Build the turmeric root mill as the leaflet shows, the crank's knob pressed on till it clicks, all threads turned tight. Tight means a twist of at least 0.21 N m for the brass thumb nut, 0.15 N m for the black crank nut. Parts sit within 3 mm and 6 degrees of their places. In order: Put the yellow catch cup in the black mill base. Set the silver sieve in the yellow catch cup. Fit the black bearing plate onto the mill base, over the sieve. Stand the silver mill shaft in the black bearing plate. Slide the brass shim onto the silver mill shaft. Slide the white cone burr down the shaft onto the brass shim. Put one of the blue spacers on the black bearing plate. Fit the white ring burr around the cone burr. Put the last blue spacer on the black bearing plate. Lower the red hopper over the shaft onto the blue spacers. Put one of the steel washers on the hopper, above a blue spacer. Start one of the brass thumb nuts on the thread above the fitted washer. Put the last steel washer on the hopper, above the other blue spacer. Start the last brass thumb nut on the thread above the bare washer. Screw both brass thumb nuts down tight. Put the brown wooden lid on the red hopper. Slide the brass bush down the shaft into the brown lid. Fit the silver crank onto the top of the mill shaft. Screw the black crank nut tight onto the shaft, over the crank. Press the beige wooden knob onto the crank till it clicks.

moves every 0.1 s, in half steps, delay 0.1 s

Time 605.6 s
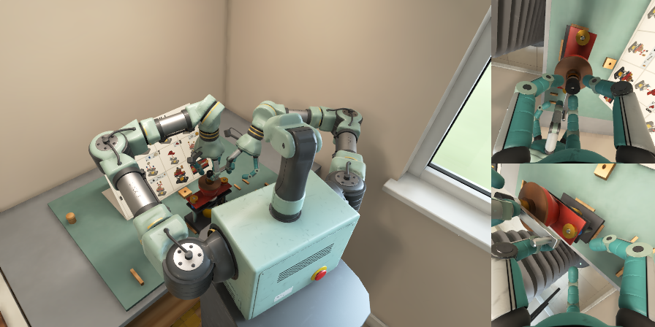C542 R509701463458582460559557557055t500464637i530518637m469518637e604656481 L488686447500600501400500492035t500526647i522488646m478487647e430638409

L499496498498370501500
L499498496498410501500
L499498498500454500500
hold
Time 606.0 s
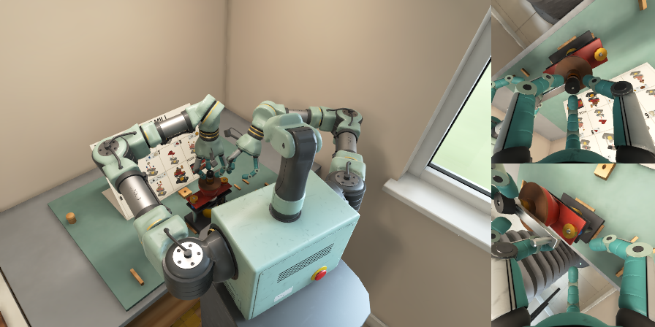C542 R509701463458582460559557557055t500464637i530518637m469518637e604656481 L488686447500600500429500430035t500526647i522488646m478487647e430643410

hold
hold
L499498496500502500500t500494500i496502501m504503500
L501498496500504500500
L501498496500510500500t500494500i496502500m505503500
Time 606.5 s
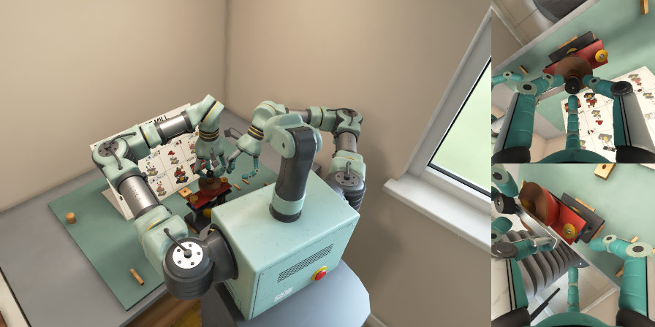C542 R509701463458582460559557557055t500464637i530518637m469518637e604656481 L488687448501600500430501428034t500524647i522488646m479488647e430644410

L499498496500516500500t500494500i495503500m505503500
L499498496500526500500t500494500i495503500m505502500
L499496496500540500500t500499500i495503500m501500500e500498500
L499498496500572500500t500492496i490506494m511506494
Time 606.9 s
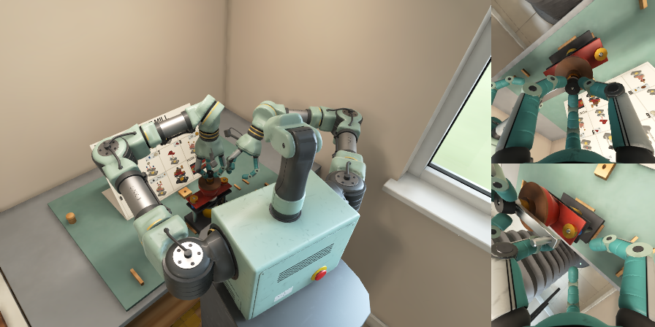C542 R509701463458582460559557557055t500464637i530518637m469518637e604656481 L488687447501600500425501434022t500517647i517490647m483491647e430643410

L499498498502602499500t500484491i480512487m521512487
Rt500501500 L499498498502624501500t500482491i481513487m523512486
L499496496502630501500t500484492i483511489m521511488
L501496496501632502500
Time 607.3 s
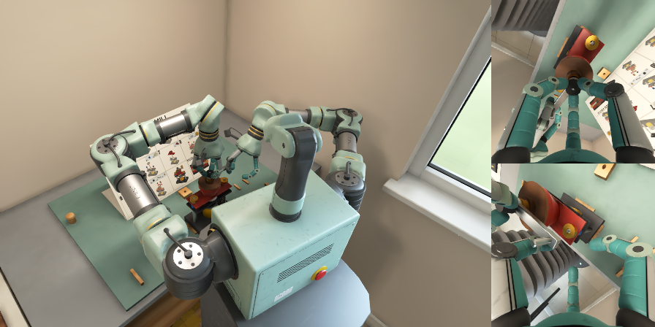C542 R509701463458582460559557557055t500464637i530518637m469518637e604656481 L488687448501600500402501482018t500516646i514491646m484492647e430640409

L501496496500632500500
L499496498500632500500i483512489m522511487
L499496496502632499500
L499496496502632499500
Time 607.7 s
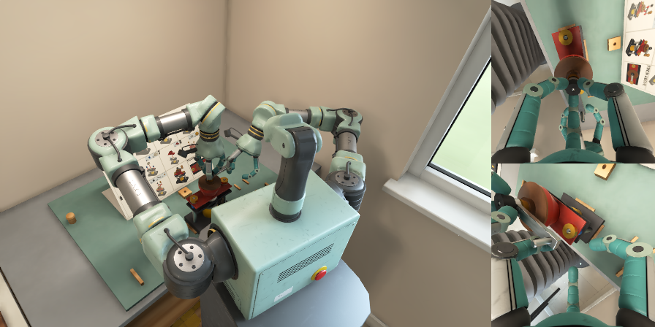C542 R509701463458582460559557557055t500464637i530518637m469518637e604656481 L488687447500600500419500558018t500516646i514491646m484492647e430634408

L501496496502632499500
L499496496500632500500t500483491i482512488m523512486e503482497
L499496498500632500500
L499496498500632500500
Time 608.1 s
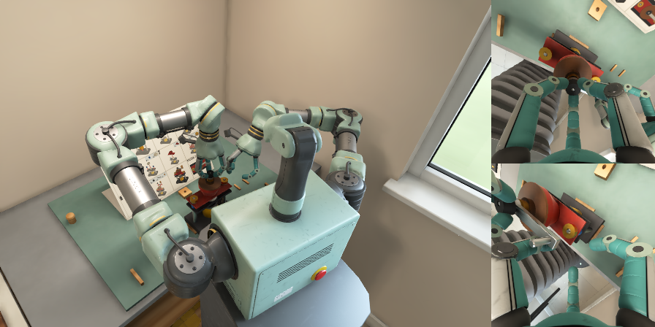C542 R509701463458582460559557557055t500464637i530518637m469518637e604656481 L488687447500600500485500599018t500516646i514492646m484492646e430629407

Rt500499500 L501496496502632499500
L501496496502632499500
L498494494502632499500
L499496496502632499500
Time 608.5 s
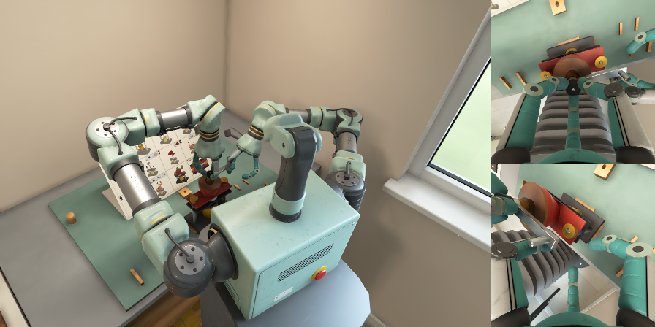C542 R509701463458582460559557557055t500464637i530518637m469518637e604656481 L488687447500600500560500580018t500516646i514492646m484492646e431625406

L499496496502628499500
Rt500501500 L499496496502616499500
L499496496500600500500
L499496496500588500500
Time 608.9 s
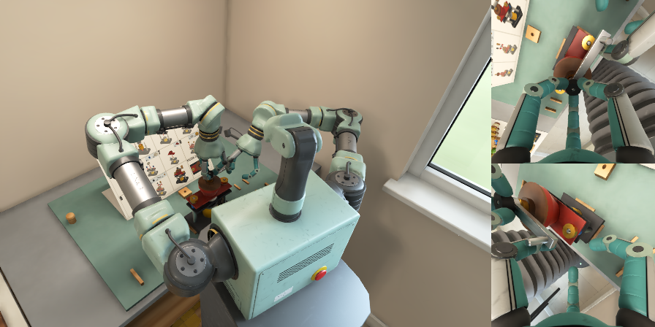C542 R509701463458582460559557557056t500463637i530518637m469518637e604656481 L488687447501600500599499515018t500516646i514492646m484492646e431622405

L501496498500584500500t499482490i482513488m524512485
L501496498502584499500
L499496496502584499500t499481490i481514487m525513484
L499496496502584499500t499480489i479515485m528514482
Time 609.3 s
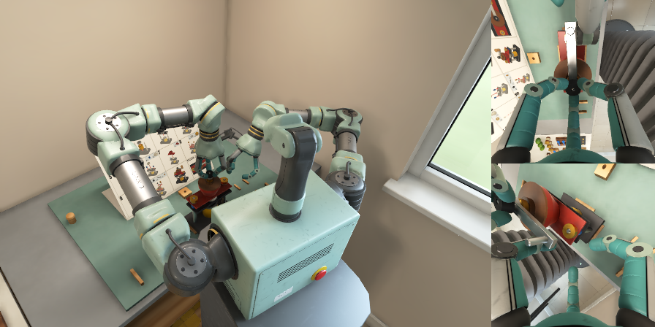C542 R509701463458582460559557557055t500464637i530518637m469518637e604656481 L488687448500600500593500463018t500516646i514491646m484492646e432620405

L499496496502582499500t499479487i478516483m529514480
L501496496500582500500t499479487
L501496496500584500500t499479488i479517484m529513481
L499496496500584500500
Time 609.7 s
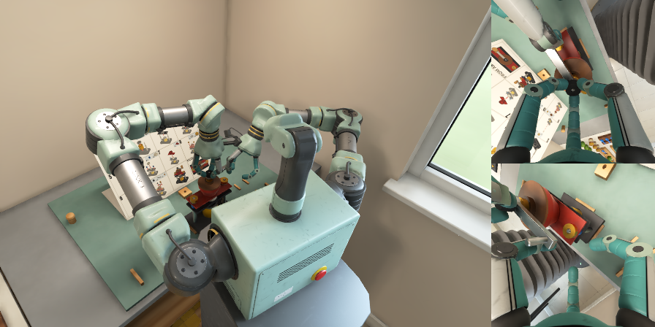C542 R509701463458582460559557557055t500464637i530518637m469518637e604656481 L488687448500600500564500423018t500515646i513490645m483492646e432618404

L499496496502582499500
Rt500501500 L499496496502566499500t499480488i481519484m530512480
L501496496502548499500
L499496496500534500500t499480488i483520485m532510480
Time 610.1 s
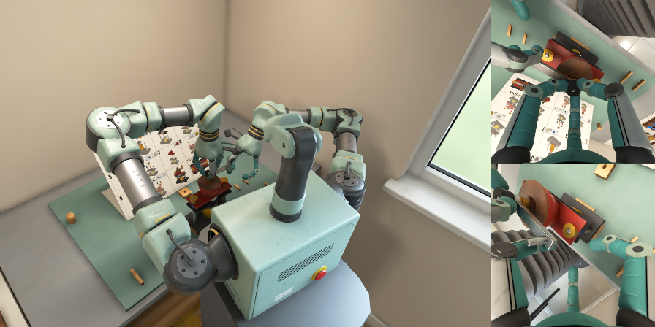C542 R509701463458582460559557557055t500464637i530518637m469518637e604656481 L488687448500600500521500402018t500515646i511489645m481494646e433617404

R499498498500500500500 L499498496500488500500t499480488i483521485m533510480
Lt498480489i484521485
Lt498480489m533510480
Lt498480489i482519485
